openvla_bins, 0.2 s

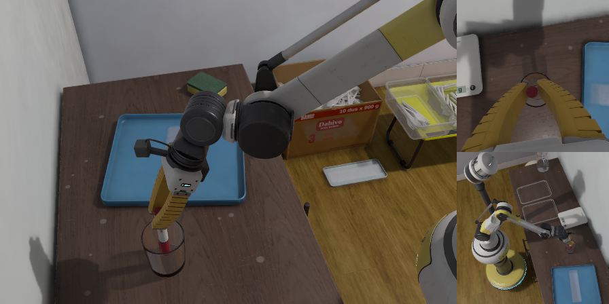R -140 131 929, -39 72 58, -26 -69 68, 16. Camera 1725, -1 -70 -71

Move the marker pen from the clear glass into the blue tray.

128 104 106 128 128 128 25
